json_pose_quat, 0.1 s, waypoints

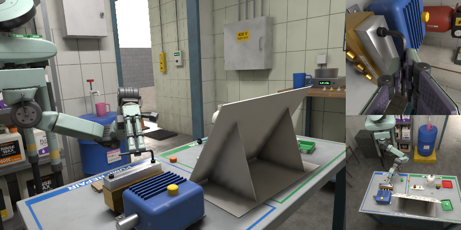R 805 40 137, 67 -55 -50, 38 -32 87, 5. Base. Camera 1292 -413 361, -60 77 -20, 80 60 -6
{"arm": {"position": [0.805, 0.040, 0.137], "rotation": [0.452, 0.783, 0.369, 0.215], "gripper": 0.005}, "base": [0.000, 0.000, 0.000]}

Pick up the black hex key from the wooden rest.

{"arm": {"position": [0.810, 0.034, 0.136], "rotation": [0.422, 0.751, 0.442, 0.249], "gripper": 0.000}}
